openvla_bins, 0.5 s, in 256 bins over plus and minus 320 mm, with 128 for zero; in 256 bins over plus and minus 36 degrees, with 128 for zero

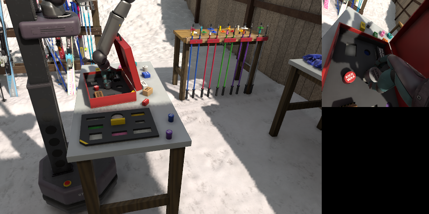R -329 -151 1440, -3 85 53, 15 -52 84, 41, tips 15 18 124, 24 73 126, 6 73 125, -10 43 56, -22 42 51. Base. Camera 1471, 3 -85 -52

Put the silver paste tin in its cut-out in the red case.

128 131 129 129 126 130 69 128 128 128 128 128 128 128 128 128 128 128 128 128 128 128 128 128 128
